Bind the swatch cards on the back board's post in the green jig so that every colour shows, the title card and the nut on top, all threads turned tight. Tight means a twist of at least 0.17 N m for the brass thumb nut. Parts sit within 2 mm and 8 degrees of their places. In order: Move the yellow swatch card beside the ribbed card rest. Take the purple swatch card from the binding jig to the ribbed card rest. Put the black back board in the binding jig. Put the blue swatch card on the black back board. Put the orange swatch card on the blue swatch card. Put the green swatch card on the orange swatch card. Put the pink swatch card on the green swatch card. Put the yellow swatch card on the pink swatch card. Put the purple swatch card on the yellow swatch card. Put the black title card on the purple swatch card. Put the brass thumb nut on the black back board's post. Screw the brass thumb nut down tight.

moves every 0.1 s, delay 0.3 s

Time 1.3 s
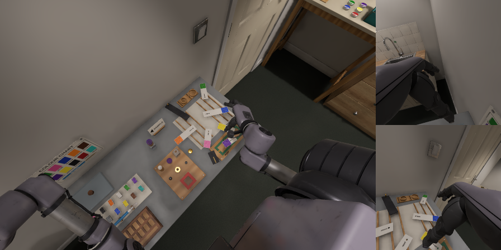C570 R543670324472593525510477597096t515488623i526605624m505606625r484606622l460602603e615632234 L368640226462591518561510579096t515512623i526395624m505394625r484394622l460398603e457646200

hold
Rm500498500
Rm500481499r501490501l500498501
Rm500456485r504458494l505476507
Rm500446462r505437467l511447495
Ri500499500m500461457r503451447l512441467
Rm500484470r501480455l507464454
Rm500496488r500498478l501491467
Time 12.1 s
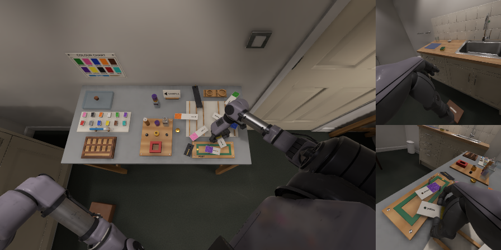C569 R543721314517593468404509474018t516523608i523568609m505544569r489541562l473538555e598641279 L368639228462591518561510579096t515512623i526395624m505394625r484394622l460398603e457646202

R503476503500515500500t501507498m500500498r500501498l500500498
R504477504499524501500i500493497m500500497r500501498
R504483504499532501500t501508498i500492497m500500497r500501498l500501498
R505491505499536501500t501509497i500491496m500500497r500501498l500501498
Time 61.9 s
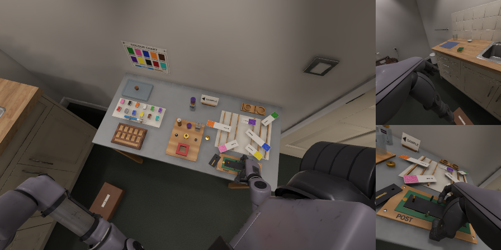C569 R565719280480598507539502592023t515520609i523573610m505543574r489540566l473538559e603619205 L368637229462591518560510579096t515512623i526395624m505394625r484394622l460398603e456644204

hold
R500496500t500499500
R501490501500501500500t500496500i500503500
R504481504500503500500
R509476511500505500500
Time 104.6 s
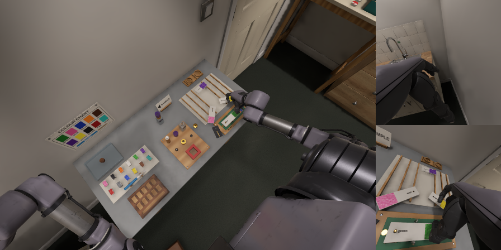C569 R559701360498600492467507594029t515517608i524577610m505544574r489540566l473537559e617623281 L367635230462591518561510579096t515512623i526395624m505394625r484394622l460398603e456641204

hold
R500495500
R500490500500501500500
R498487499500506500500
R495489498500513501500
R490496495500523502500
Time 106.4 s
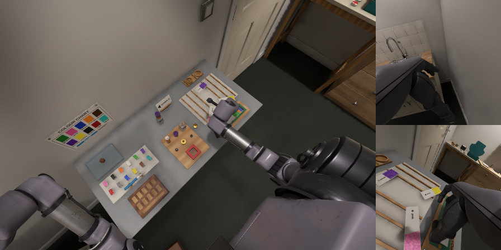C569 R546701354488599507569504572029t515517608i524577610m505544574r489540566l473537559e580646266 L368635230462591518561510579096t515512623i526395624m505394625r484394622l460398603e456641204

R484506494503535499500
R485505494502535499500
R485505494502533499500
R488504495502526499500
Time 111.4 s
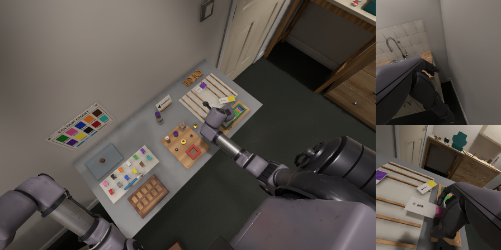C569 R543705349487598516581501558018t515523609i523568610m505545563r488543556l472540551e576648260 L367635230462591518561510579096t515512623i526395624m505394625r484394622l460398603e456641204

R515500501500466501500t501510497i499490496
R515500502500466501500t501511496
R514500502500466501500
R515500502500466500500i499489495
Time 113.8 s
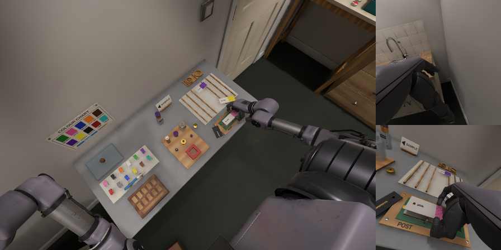C569 R562710350486598489443501582018t516523608i523568610m505545563r488543556l472540551e621619279 L368635230462591518561510579096t515512623i526395624m505394625r484394622l460398603e456641204

R500505500
hold
hold
hold
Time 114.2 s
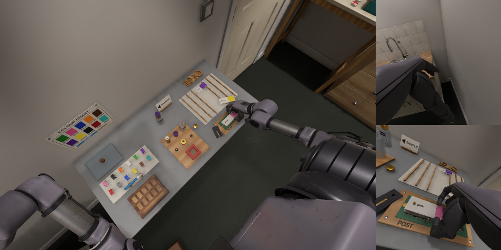C569 R562712350486598489443501582018t516523608i523568610m505545563r488543556l472540551e620621278 L367635230462591518561510579096t515512623i526395624m505394625r484394622l460398603e456641204

R500501500
R500503500
R500503500
R500502500
R500501500
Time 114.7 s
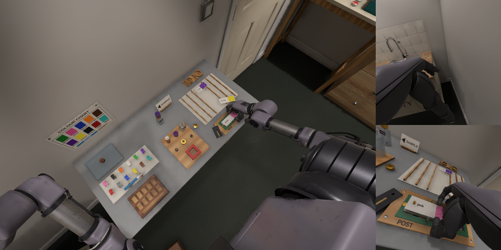C569 R562713350486598489443501582018t516523608i523568610m505545563r488543556l472540551e619621278 L368635230462591518561510579096t515512623i526395624m505394625r484394622l460398603e456641204

hold
hold
hold
R500501500t500503499i499496498
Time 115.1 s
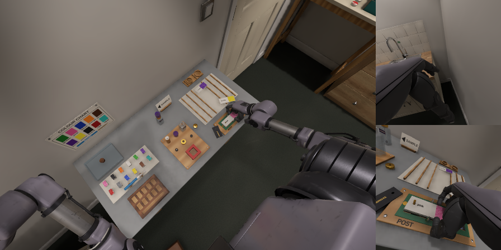C569 R562714350486598489443501582018t516523608i523568610m505545563r488543556l472540551e619622278 L368635230462591518561510579096t515512623i526395624m505394625r484394622l460398603e456641204

Rt500501500i500498500
Rt500499500i500501500
hold
R500501500t500499500i500502500
Rt500498500i500502500
Rt500496501i500503500
Rt500493500i500506500m500499503r500499503l500499502
Rt500495500m500499507r500499505l500499504
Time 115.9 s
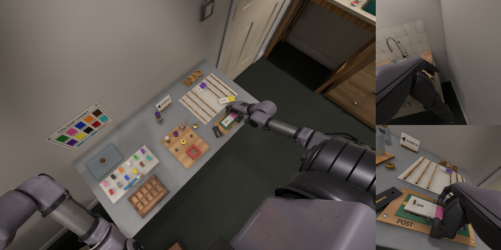C569 R562714350486598489443501582020t516522608i523569610m505545563r488543556l472540551e618622278 L368635230462591518561510579096t515512623i526395624m505394625r484394622l460398603e456641204

Rt500499500m500498507r500499505l500499505
R500498500m500500506r500499505l500499505
R500495500t500500499i500501500m500500504r500499504l500499504
R499489502500501500500t500499500m500501503r500499504
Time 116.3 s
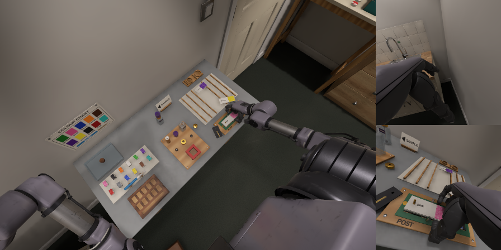C569 R562714350486598489443501582028t516516608i523575610m505543568r488542560l473539554e618622278 L368635230462591518561510579096t515512623i526395624m505394625r484394622l460398603e456641204

R497482506500504500500i500501499
R495479515501509499500m500500501r500499501
R490483528502515498500
R485489541503522498500
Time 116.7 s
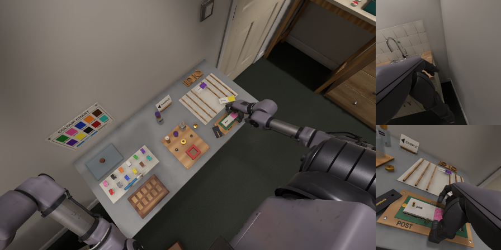C569 R561711351486598489444501583028t516516608i524576610m505544573r489541565l473538559e620621278 L368635230462591518561510579096t515512623i526395624m505394625r484394622l460398603e456641204

R482495548503526497500
R484499545503525497500
R487502533502518497500
R493503520501511498500
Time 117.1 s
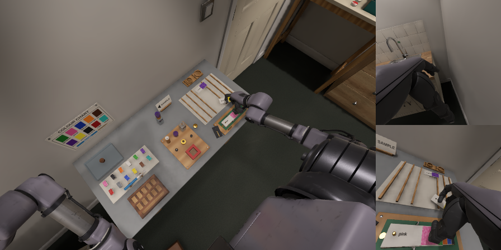C569 R557705364486599495466500594029t516516609i524577609m505543574r489540566l473538559e616623280 L368635230462591518561510579096t515512623i526395624m505394625r484394622l460398603e456641204

R496502510501506498500
R499501505
R499501501
hold
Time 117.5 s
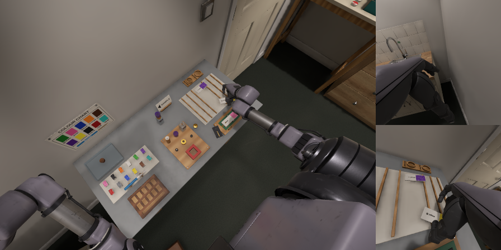C569 R553705376489599500488499599029t516516609i524577609m505543574r489540566l473538559e601633284 L367635230462591518561510579096t515512623i526395624m505394625r484394622l460398603e456641204

hold
hold
R500507500
R500515500
R499522500500500501500
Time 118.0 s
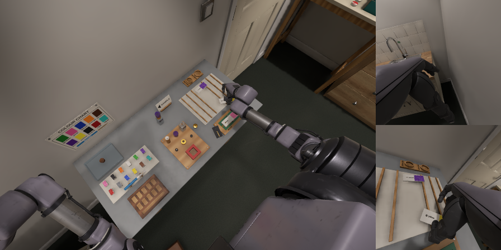C569 R553706377490599500489499599029t516516609i524577609m505543574r489540566l473538559e599634284 L368635230462591518561510579096t515512623i526395624m505394625r484394622l460398603e456641204

R500523500
R500518500
R500512500
hold
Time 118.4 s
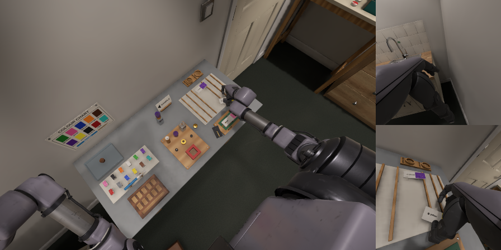C569 R553711377489599500489499599029t516516609i524577609m505543574r489540566l473538559e596636284 L367635230462591518561510579096t515512623i526395624m505394625r484394622l460398603e456641204

hold
hold
hold
Rt500506500i500497501
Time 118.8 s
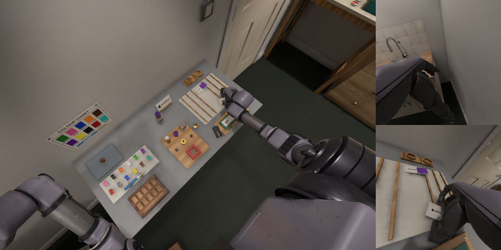C569 R552716377489599500489499599029t516516609i524577609m505543574r489540566l473538559e592638284 L367635230462591518561510579096t515512623i526395624m505394625r484394622l460398603e456641204

Rt500507500i500495501
Ri500495500
Ri500495500
Ri500495500
Rt500501500i500495500
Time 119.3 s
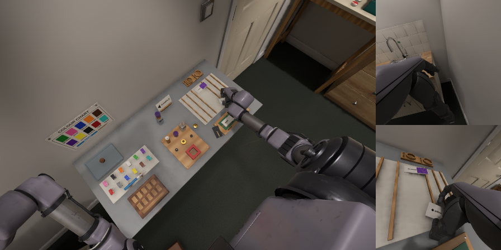C569 R552716377489599500489498599022t516521609i523573610m505543574r489540566l473538559e592638283 L368635230462591518561510579096t515512623i526395624m505394625r484394622l460398603e456641204

Rt500499500i500499500
Rt500502499i500497498m500500499
Ri500497498m500500497r500500498l500500498
Rt500505499i499495499r500500497
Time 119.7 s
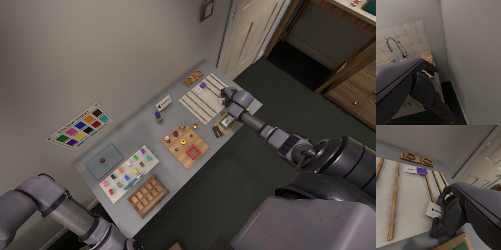C569 R552716377489599500489498599018t516523609i523568610m505543574r489540566l473538559e592638283 L368635230462591518561510579096t515512623i526395624m505394625r484394622l460398603e456641204

Rm500500497l500500498
Rt501505499i500495499m500500497r500501498l500500498
Rt501506498i500494498m500500497r500501498
R500499499r500501498l500501498
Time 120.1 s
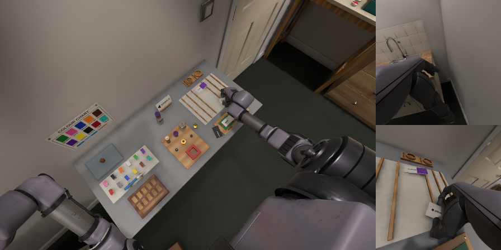C569 R552716377489599500489498599018t515523608i523568610m505544571r489540563l473538557e592638283 L368635230462591518561510579096t515512623i526395624m505394625r484394622l460398603e456641204

R500495499
R500487498t501508498i499492497m500501498r500501498l500501498
R500478494500498500500t501509497i499491496r500501497l500501498
R501475483500492500500
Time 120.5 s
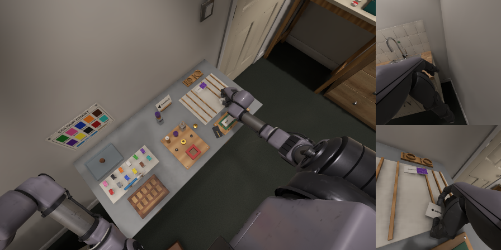C569 R553716377489599500489499599017t515523608i523568610m505544568r488541561l473538555e592638283 L367635230462591518561510579096t515512623i526395624m505394625r484394622l460398603e456641204

R502479467500485500500t502511497i499489496m500500498r500500498l500501498
R502486453499479500500
R502494445499476500500i499489495m500500497r500501498
R501500445499476500500
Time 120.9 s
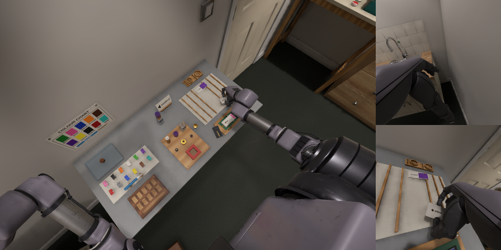C569 R553707372489599500482498598018t515523609i523568610m505545566r488542558l472540553e600635282 L367635230462591518561510579096t515512623i526395624m505394625r484394622l460398603e456641204

R502506450499478501500
R501507461499483501500
R501508478500490500500
R499506492500496500500
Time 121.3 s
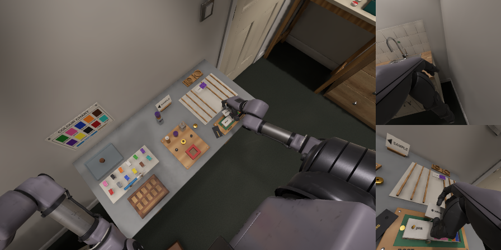C569 R553705351491600496452499588018t515523609i523567611m505545563r488543556l472540552e616626274 L368635230462591518561510579096t515512623i526395624m505394625r484394622l460398603e456641204

R500504498
hold
hold
hold
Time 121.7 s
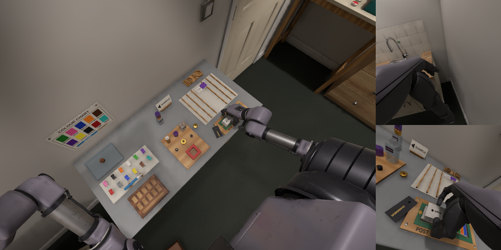C569 R554708342491599495442499581018t515523609i523567611m505545563r488543556l472540552e619624269 L367635230462591518561510579096t515512623i526395624m505394625r484394622l460398603e456641204

R499501500498500502500
R499502500498500504500
R500504501
R500505500499500501500
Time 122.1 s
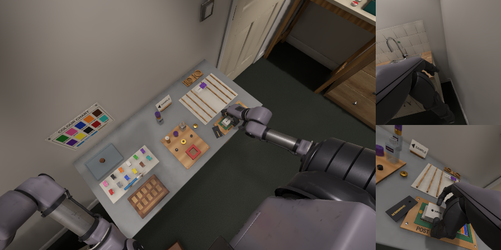C569 R554708342491599494442499581018t515523609i523567611m505545563r488543556l472540552e619624269 L368635230462591518561510579096t515512623i526395624m505394625r484394622l460398603e456641204

R500506500
R500506500
R500507500
R500505500
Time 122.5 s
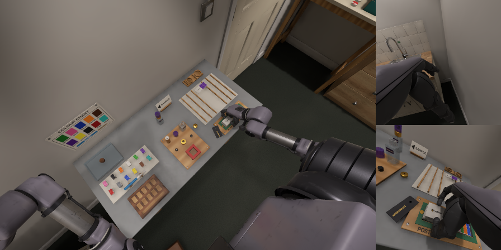C569 R553710342488599492442499581018t515523609i523567611m505545563r488543556l472540552e619624270 L367635230462591518561510579096t515512623i526395624m505394625r484394622l460398603e456641204

R500503500
R500502500
hold
hold
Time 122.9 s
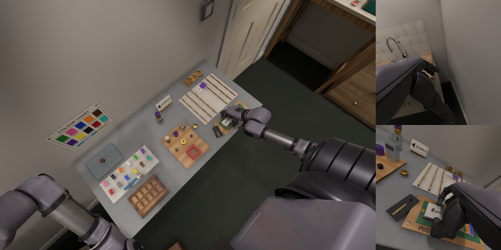C569 R554712342488599492442499581018t515523609i523567610m505545563r488543556l472540552e617626269 L367635230462591518561510579096t515512623i526395624m505394625r484394622l460398603e456641204

hold
R500500500
R500501500
R500502500
R500502500
hold
R500501500
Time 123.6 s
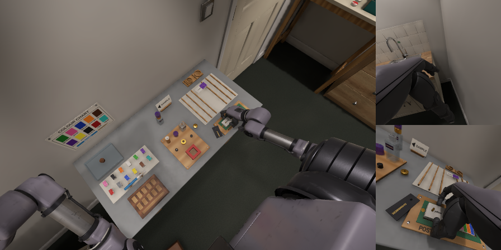C569 R554713342488599492442499581018t515523609i523567610m505545563r488543556l472540552e616627269 L368635230462591518561510579096t515512623i526395624m505394625r484394622l460398603e456641204

hold
hold
Rt502509497i499491496l500500499
R500502500t501503499i500497499l500500499
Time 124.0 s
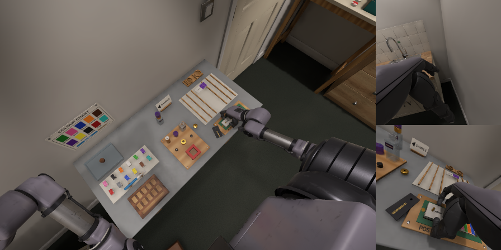C569 R554713342488599492442499581018t515523609i523567610m505545563r488543556l472540552e616627269 L368635230462591518561510579096t515512623i526395624m505394625r484394622l460398603e456641204

Rt500499500i500501500l500500501
Rl500500501
Rt500498500i500501500
Ri500502500
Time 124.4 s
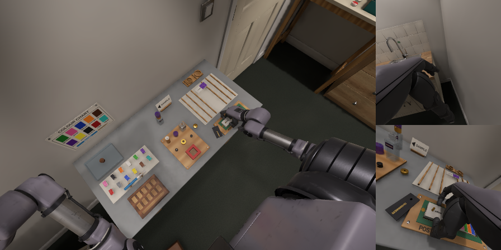C569 R554713342488599492442499581018t515523609i523567610m505545563r488543556l472540551e616627269 L368635230462591518561510579096t515512623i526395624m505394625r484394622l460398603e456641204

Rt500496501i500504500
Rt500494500i501508500m500499503r500499503l500499502
R500498500t500499500i500503500m500499507r500499505l500499504
R500493500t500498499i500503499m500498507r500499505l500499505
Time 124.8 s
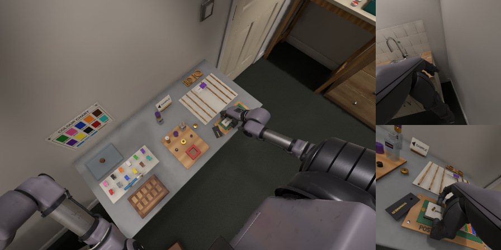C569 R554714342488599492442499581021t515521609i523569610m505545563r488543556l472540552e616627269 L368635230462591518561510579096t515512623i526395624m505394625r484394622l460398603e456641204

R498488503i500502499m500500506r500499505l500499504
R493482512501500499500m500501505r500499505l500499503
R485480525t501500500r500499504l500499502
R475484540502500498500
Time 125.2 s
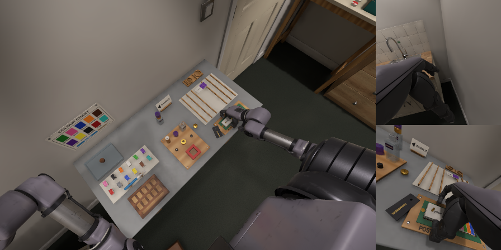C569 R554712342488599492442499581027t515517609i523575610m505543570r488542561l473539556e617626269 L368635230462591518561510579096t515512623i526395624m505394625r484394622l460398603e456641204

R469491551502500497500
R464496557503500496500l500500501
R465499557503500496500
R465500557503500496500
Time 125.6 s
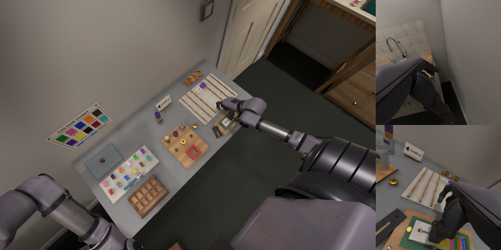C569 R546705354490599494442499581029t516516608i524576610m505544574r489541566l473538559e614627276 L368635230462591518561510579096t515512623i526395624m505394625r484394622l460398603e456641204

R465500557503500496500
R464501558503500496500
R466502554503500496500
R475503541503500497500
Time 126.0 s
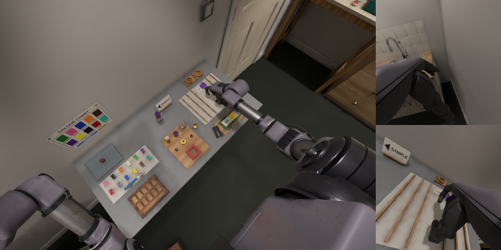C569 R532705378495600497441499581029t516516608i524576610m505544574r489541566l473538560e591637289 L368635230462591518561510579096t515512623i526395624m505394625r484394622l460398603e456641204

R485504525
R493505513
R496502506501500499500
hold
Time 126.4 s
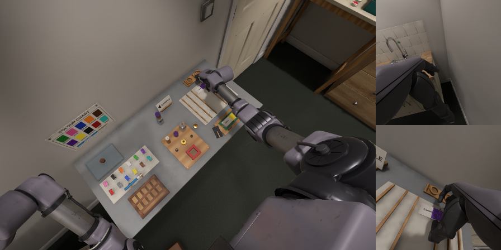C569 R520706397499600500441499581029t516517608i524576610m505544574r489541566l473538560e564635304 L367634230462591518561510579096t515512623i526395624m505394625r484394622l460398603e456641204

R500500501
hold
hold
hold
R500507500
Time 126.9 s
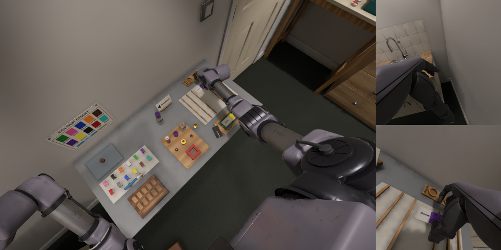C569 R519706400500600501441499581029t516517608i524576610m505544574r489541566l473538560e558632308 L368635230462591518561510579096t515512623i526395624m505394625r484394622l460398603e456641204

R500515500500501500500
R499521500
R500523500
R501518500501500500500
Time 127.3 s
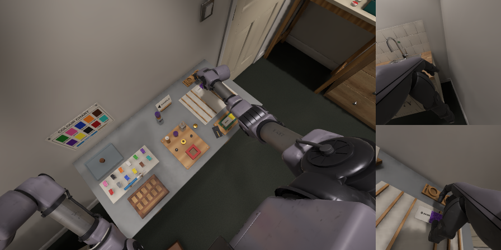C569 R519708400500600501441499581029t516517608i524576610m505544574r489541566l473538560e557632308 L368635230462591518561510579096t515512623i526395624m505394625r484394622l460398603e456641204

R501511500
R501505500
hold
hold
